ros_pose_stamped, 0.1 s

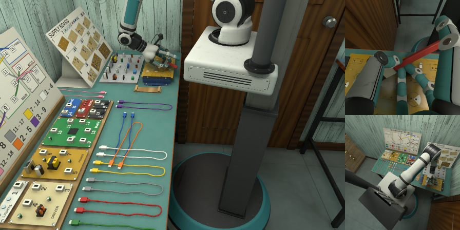R 373 -224 841, -72 -34 -60, 26 67 -69, 9, tips 0 -14 145, 89 -29 145, 6 10 145, -8 9 146, -89 -29 145. Base. Camera -31 914 1461, 24 -74 -62, -95 -32 1
pose: {position: {x: 0.3727, y: -0.2235, z: 0.8406}, orientation: {x: -0.271, y: -0.853, z: 0.303, w: 0.327}}
gripper: {position: 0.0091}
thumb: {thumb_x: 0.0000, thumb_y: -0.0138, thumb_z: 0.1447}
index: {index_x: 0.0893, index_y: -0.0291, index_z: 0.1446}
middle: {middle_x: 0.0062, middle_y: 0.0101, middle_z: 0.1447}
ring: {ring_x: -0.0084, ring_y: 0.0086, ring_z: 0.1455}
little: {little_x: -0.0891, little_y: -0.0288, little_z: 0.1449}
base: {forward: 0.0000, left: 0.0000, turn_left: 0.000}

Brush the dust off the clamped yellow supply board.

pose: {position: {x: 0.3707, y: -0.2176, z: 0.8399}, orientation: {x: -0.270, y: -0.853, z: 0.301, w: 0.329}}
gripper: {position: 0.0172}
thumb: {thumb_x: 0.0010, thumb_y: 0.0183, thumb_z: 0.1177}
index: {index_x: 0.0890, index_y: -0.0290, index_z: 0.1448}
middle: {middle_x: 0.0041, middle_y: -0.0198, middle_z: 0.1247}
ring: {ring_x: -0.0085, ring_y: -0.0074, ring_z: 0.1377}
little: {little_x: -0.0898, little_y: -0.0294, little_z: 0.1451}
